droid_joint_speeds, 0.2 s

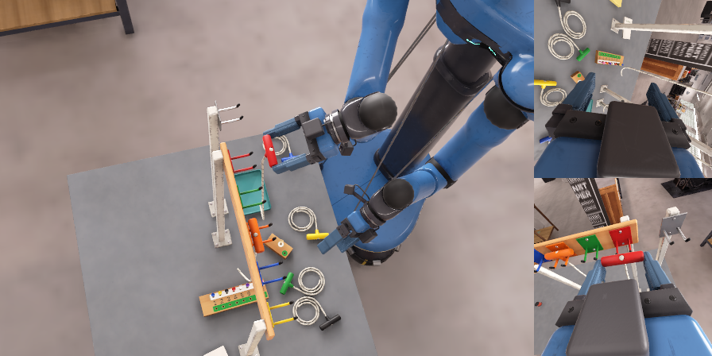R joints -42 64 98 -56 -105 19, 627 35 677, 86 -31 -41, -36 -93 -3, 69. L joints 2 2 136 1 -88 80, 542 227 314, 77 1 -64, 63 -16 76, 94. Torso joints 723. Base. Camera 969 379 1804, -24 -25 -94, -82 57 6

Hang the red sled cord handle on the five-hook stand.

[0.24, 0.05, -0.22, 0.25, 0.18, 0.13, 0.38, 0.00, 0.00, 0.01, 0.00, 0.00, 0.00, 0.00, 0.000, 0.000, 0.000, 0.00]
